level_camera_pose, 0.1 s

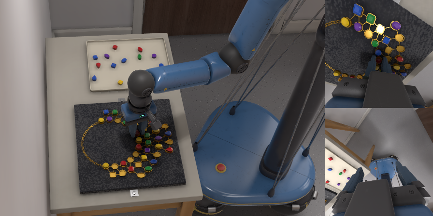R 83 1246 1546, 0 100 0, 44 0 90, 94. L 42 1354 969, 0 100 0, 92 0 40, 20. Base. Camera 1387, 7 79 62, 100 -9 0
R521811636500600500544500590094 L510839492500600500592500540020 B500500500

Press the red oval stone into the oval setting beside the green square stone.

R521812636 L510836494500600500591500541020
